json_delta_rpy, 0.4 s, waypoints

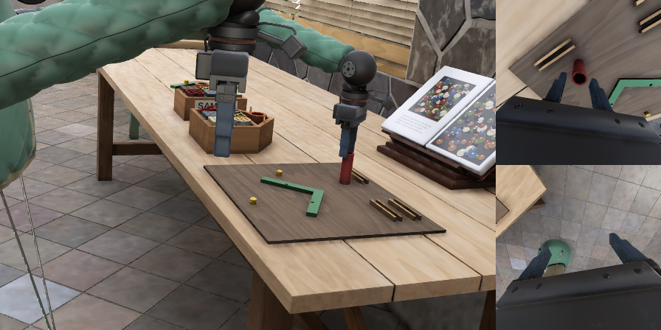R 639 -540 1076, 0 0 -100, 0 -100 0, 110. L 933 169 875, 0 0 -100, -42 -91 0, 44. Camera 662 -1408 1310, 2 95 -30, 100 1 9

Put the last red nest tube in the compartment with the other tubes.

{"right": {"position": {"x": -0.2, "y": -0.1, "z": 0.3}, "rotation": {"roll": -0.1, "pitch": 0.0, "yaw": 0.0}}, "left": {"position": {"x": 0.1, "y": -0.2, "z": -4.0}, "rotation": {"roll": -0.1, "pitch": 0.1, "yaw": 0.2}}}
